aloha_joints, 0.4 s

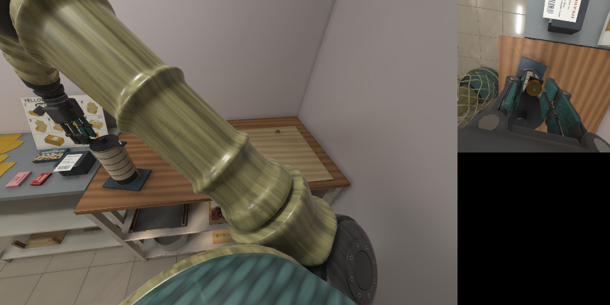R joints 133 -16 2 69 11 -63 144, 899 -6 269, 1 0 -100, 69 -73 0, 37. Torso joints 674. Base. Head -44 43. Camera 110 -57 677, 53 -51 -68, -69 -72 0
[2.326, -0.283, 0.028, 1.212, 0.196, -1.091, 2.521, 0.33, 0.674, 0.000, 0.000, 0.000, -0.767, 0.751]

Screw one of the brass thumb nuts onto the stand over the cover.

[2.310, -0.165, 0.204, 1.207, -0.042, -1.086, 1.823, 0.33, 0.674, 0.000, 0.000, 0.000, -0.766, 0.751]
